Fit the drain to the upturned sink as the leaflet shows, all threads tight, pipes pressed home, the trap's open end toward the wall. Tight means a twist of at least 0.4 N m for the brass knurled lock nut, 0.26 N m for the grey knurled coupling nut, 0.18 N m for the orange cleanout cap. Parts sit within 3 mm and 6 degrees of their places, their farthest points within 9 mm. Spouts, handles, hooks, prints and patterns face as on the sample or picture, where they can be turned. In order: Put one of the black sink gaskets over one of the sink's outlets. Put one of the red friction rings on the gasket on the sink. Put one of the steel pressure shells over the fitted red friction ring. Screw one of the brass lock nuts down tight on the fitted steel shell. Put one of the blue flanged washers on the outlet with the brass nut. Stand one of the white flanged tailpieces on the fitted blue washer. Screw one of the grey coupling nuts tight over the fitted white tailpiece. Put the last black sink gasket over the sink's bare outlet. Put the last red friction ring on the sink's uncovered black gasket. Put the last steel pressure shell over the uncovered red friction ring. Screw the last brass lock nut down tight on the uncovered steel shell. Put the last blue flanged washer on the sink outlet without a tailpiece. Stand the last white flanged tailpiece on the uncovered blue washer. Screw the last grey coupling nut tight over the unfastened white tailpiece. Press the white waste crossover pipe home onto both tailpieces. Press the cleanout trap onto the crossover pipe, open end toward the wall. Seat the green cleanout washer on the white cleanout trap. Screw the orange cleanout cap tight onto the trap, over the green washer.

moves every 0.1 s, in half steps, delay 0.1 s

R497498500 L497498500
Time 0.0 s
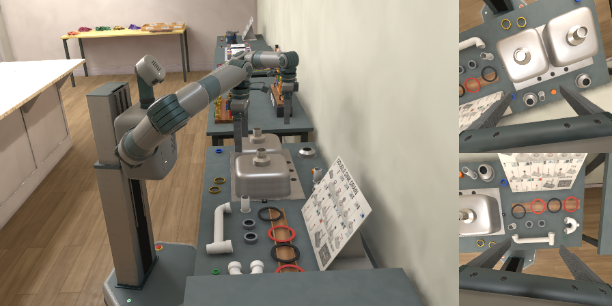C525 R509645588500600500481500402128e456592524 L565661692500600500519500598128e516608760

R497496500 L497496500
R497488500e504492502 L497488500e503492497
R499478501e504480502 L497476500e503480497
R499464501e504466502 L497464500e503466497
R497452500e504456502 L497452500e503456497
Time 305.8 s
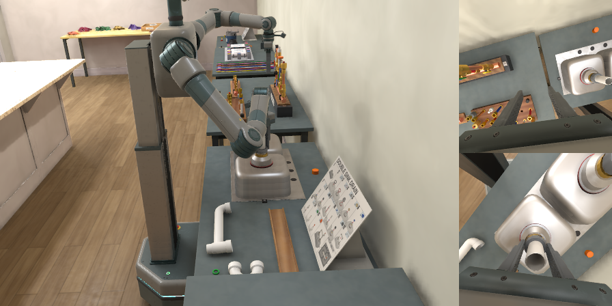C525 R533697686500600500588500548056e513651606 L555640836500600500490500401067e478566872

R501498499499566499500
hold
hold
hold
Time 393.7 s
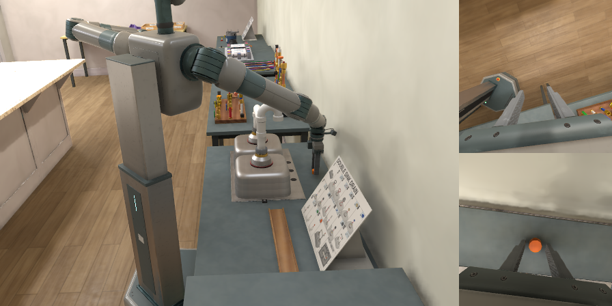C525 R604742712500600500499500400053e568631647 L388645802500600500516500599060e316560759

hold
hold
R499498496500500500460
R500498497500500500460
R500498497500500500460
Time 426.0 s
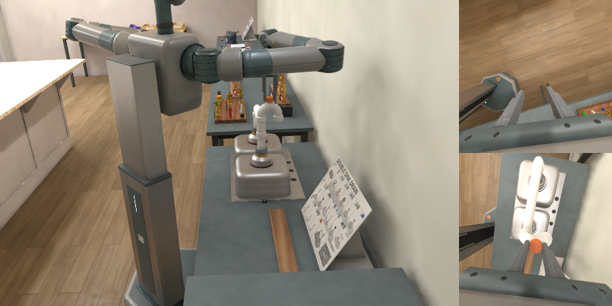C525 R543636686500600500600500496034e590575615 L388645802500600500516500599060e316560759

R500498497501642499500
R502498496501642499500
R502498496501642499500e500490497
R503498497500642500500
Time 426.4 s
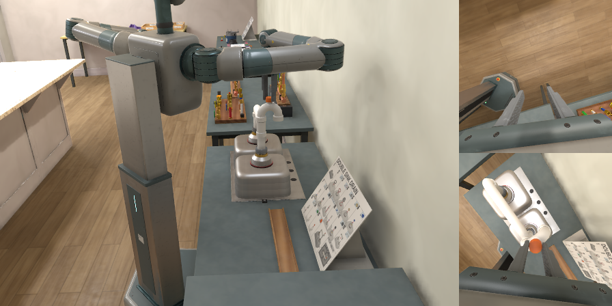C525 R543636686500600500567500426034e590574615 L388645802500600500516500599060e316559759

R502498496500642500500
R502498496500642500500e499486499
R502498496500642500500
R502496496499642499500
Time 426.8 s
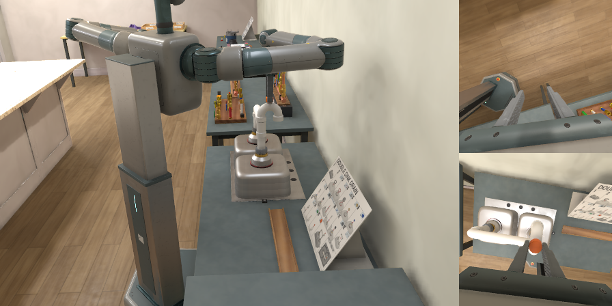C525 R543636686499600500493500400034e590572615 L388645802500600500516500599060e316559759

R502496496499642499500
R502496496499642499500
R502496496500642500500e499488501
R502496496500642500500
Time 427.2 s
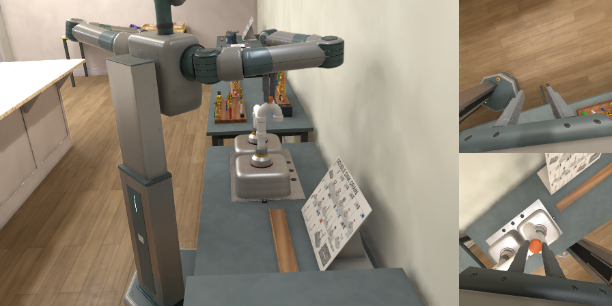C525 R543636686499600500423500436034e590571614 L388645802500600500516500599060e316560759

R502496496500644500500
R502498496500646500500e499488501
R500498497500648500500
R501498499500650500500
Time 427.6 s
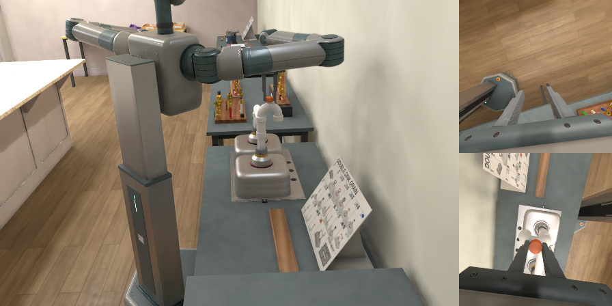C525 R543636685500600500400500509034e590569614 L388645802500600500516500599060e316560759

R503498497500652500500e497486503
R502498496500650500500
R502498496500648500500
R502498496500652500500e497486503
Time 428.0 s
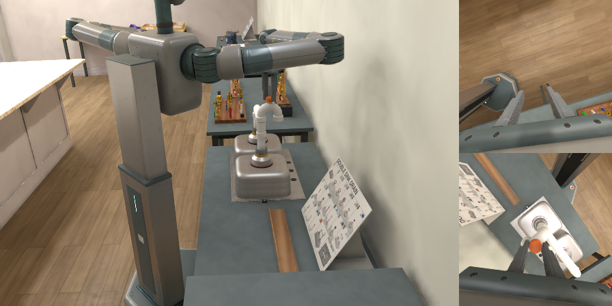C525 R543636686500600500437500578035e590567614 L388645802500600500516500599060e316559759

R500498497500650500500
R499498496500646500500
R499498496500628500500
R500498497500600500500
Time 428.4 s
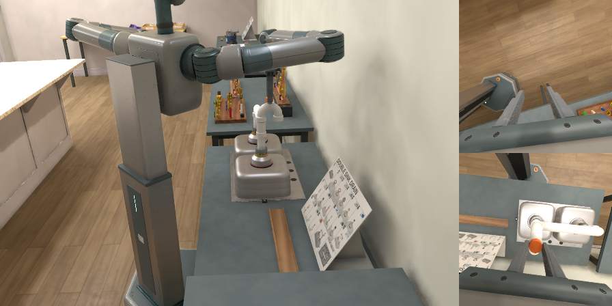C525 R544636686500600500514500599034e589566614 L388645802500600500516500599060e316560759

R500498497500566500500
R500498497500538500500
hold
hold
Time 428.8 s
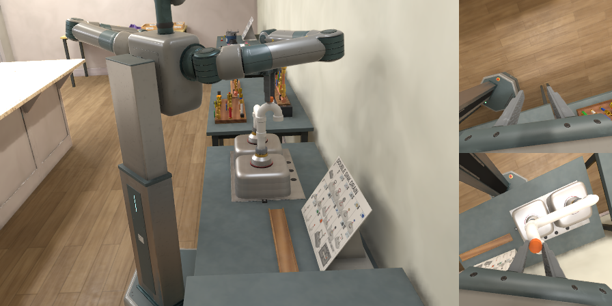C525 R543636686500600500553500585034e589565614 L388645802500600500516500599060e316560759

hold
hold
R500498497500506500512
hold
hold
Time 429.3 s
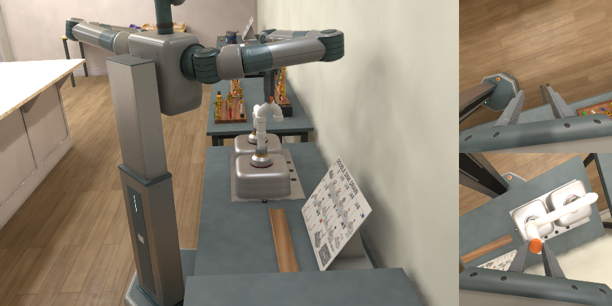C525 R543636686500600500555500584040e589565614 L388645802500600500516500599060e316560759

hold
hold
hold
R499482496e499484499
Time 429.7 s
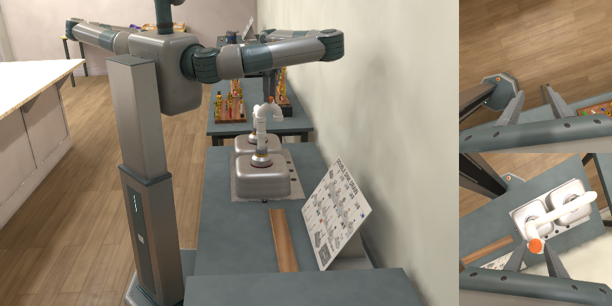C525 R544636686500600500556500583046e589565614 L388645802500600500516500599060e316560759

R502464493e498472491
R509444481
R521438461
R538450429
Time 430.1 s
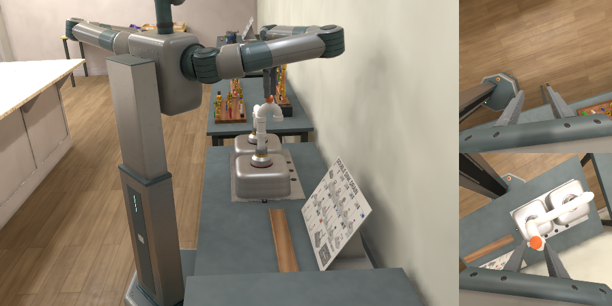C525 R544630684500600500557500582046e589561613 L388645802500600500516500599060e316560759

R555470400
R567496378
R572512371
R572524371
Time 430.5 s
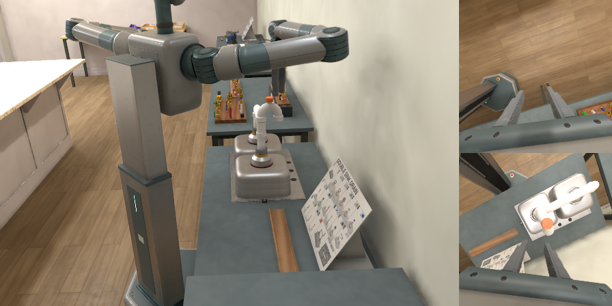C525 R553625669500600500557500583046e588561594 L388645802500600500516500599060e316560759

R570532376e456536345
R569538377
R570544378
R569550380
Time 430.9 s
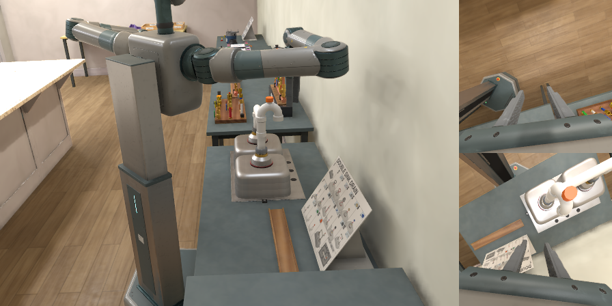C525 R567632646500600500556500583046e578569562 L388645802500600500516500599060e316560759

R569556380
R566562382
R564566387
R560576394
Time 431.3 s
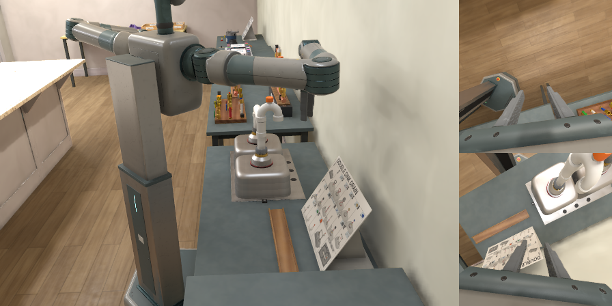C525 R577640629499600500556500583046e570575547 L388645802500600500516500599060e316560759

R554582405
R538576429
R522562456
R511536479
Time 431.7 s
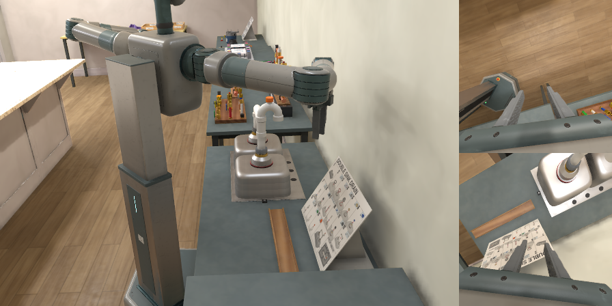C525 R585653615499600500557500583046e560578535 L388645802500600500516500599060e316560759

R503518492
R500504497
hold
hold
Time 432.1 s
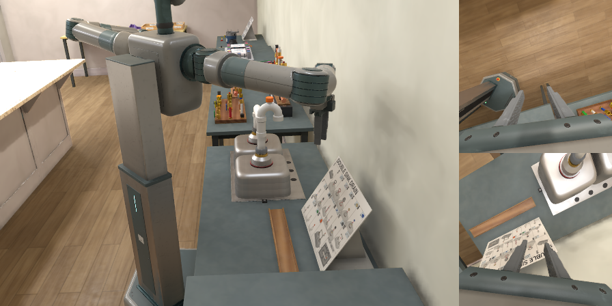C525 R586657613500600500556500583046e558579534 L388645802500600500516500599060e316560759

hold
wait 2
R499498501
hold
hold
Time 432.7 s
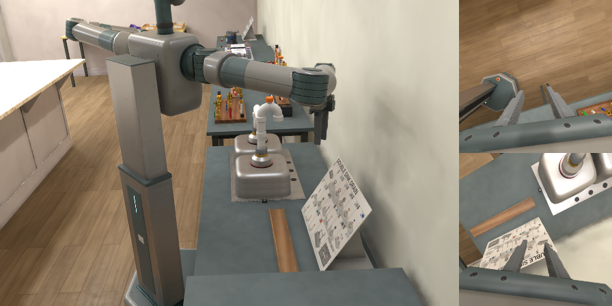C525 R586657613500600500556500583046e558579534 L388645802500600500516500599060e316560759

hold
R499500499500500500540 L500498497497492497540
R499500499500500500540 L502498496492484494540
R499500499500500500540 L500498494486474491540
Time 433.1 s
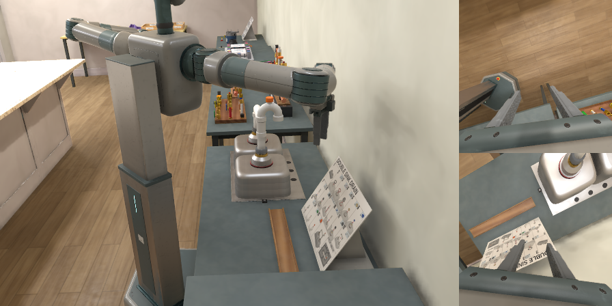C525 R586657614500600500556500583073e559579534 L388645802501600499514501599094e316560759

R499498499501500499540 L500498494482468489528
R497498500501500499530 L503498494481464488500
L503498494481462488500
L503498494482462487500e492508491
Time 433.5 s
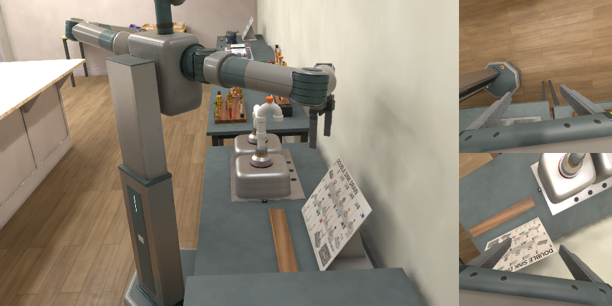C525 R586657614500600500556500583128e558579534 L389645801508599490497510599128e316560759

L503498494482462487500
L505496493481462485500
L506496495479462486500
L504496496479462486500
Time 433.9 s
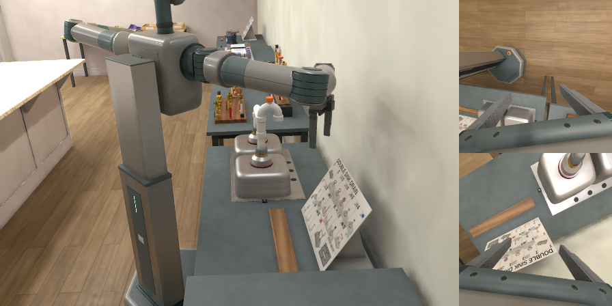C525 R586657614500600500556500583128e558579534 L389644800519597482476522595128e315561757

L504496496481464488500
L503496497484466488500
L503496497486472491500
L502498496492482494500
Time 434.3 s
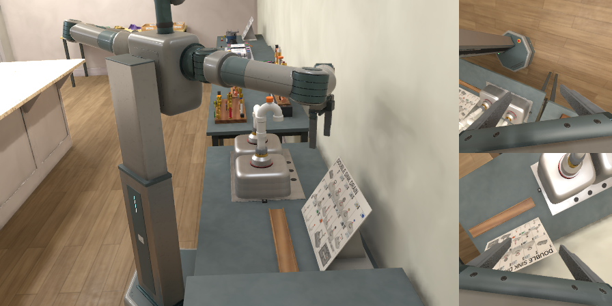C525 R586657614500600500556500583128e558579534 L390644800530593477460534585128e314561756

hold
L500498497499496499500
hold
hold
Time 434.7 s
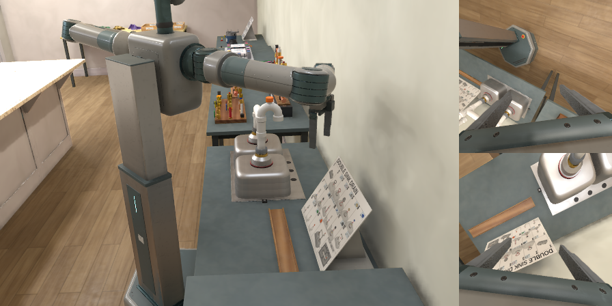C525 R586657614500600500556500583128e558579534 L391644800533591476455537581128e313561755

hold
hold
hold
L497500500
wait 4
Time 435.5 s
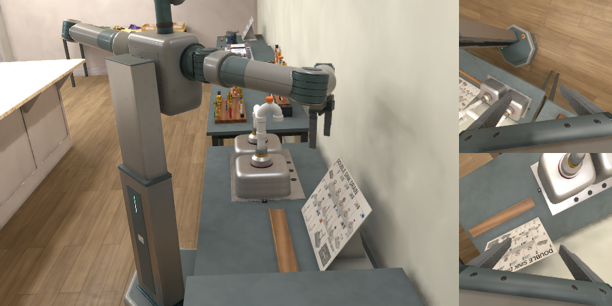C525 R586657614500600500556500583128e558579534 L390644800533591476455537581128e313561755

hold
hold
hold
hold
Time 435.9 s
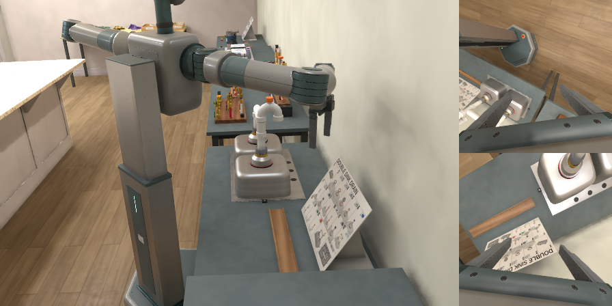C525 R586657614500600500556500583128e558579534 L390644800533591476455537581128e313561755

hold
hold
hold
hold
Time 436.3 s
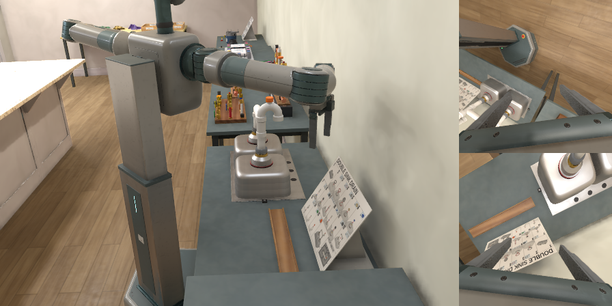C525 R586657614500600500556500583128e558579534 L390644800533591476455537581128e313561755

done
